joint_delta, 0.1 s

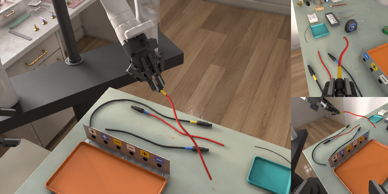R joints -35 36 -18 87 -41 83 114, 519 -281 228, -1 82 -57, 99 -9 -14, 85. L joints 24 19 -26 116 -105 -46 68, 526 121 196, 71 12 -70, 17 -99 0, 14. Camera 1096 -176 773, -65 29 -70, 46 89 -6

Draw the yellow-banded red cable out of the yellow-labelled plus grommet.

L548563528518580478370486
